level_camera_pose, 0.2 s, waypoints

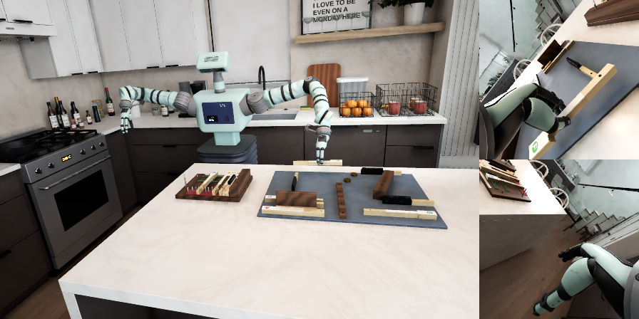R -613 328 1573, 0 100 0, -3 0 -100, 81, tips 13 -10 103, 20 89 104, 5 90 105. L 320 473 1271, 0 100 -1, 26 0 97, 8, tips 13 -29 104, 20 -50 105, 6 -50 105. Base. Camera 1450, -3 33 95, 100 8 0
R347582643500600500497500400081t500500500i500500500m500500500 L580618568500600499526500597008t500500500i500500500m500500500 B500500500

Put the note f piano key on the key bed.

Rt500500499 L579615567500600500524500597000t501489497i499504499m500504498
